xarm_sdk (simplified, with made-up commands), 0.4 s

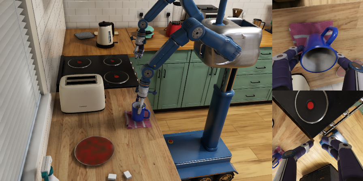R 560 -170 189, 13 13 -98, -63 -76 -18, 21, tips 0 -20 145, 12 18 147, -12 18 146. L 644 314 84, 18 13 -97, 16 97 16, 71, tips 0 46 145, 12 -43 147, -12 -42 147. Camera 908 1398 931, -18 -82 -54, -98 19 5
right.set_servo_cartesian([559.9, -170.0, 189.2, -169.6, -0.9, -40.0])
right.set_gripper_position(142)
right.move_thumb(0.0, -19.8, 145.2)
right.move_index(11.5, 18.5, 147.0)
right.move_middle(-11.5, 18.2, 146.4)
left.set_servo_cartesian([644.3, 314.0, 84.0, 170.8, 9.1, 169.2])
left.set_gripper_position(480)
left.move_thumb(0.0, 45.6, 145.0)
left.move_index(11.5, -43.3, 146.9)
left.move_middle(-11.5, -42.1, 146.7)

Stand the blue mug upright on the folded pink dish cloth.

right.set_servo_cartesian([559.6, -170.1, 189.3, -169.6, -0.9, -40.0])
right.set_gripper_position(143)
right.move_thumb(0.0, -19.6, 145.2)
right.move_index(11.5, 18.1, 146.9)
right.move_middle(-11.5, 19.1, 146.3)
left.set_servo_cartesian([644.9, 314.7, 75.3, 171.5, 8.7, 169.2])
left.set_gripper_position(380)
left.move_thumb(0.0, 19.6, 141.5)
left.move_index(11.5, -17.8, 142.7)
left.move_middle(-11.5, -16.7, 142.2)
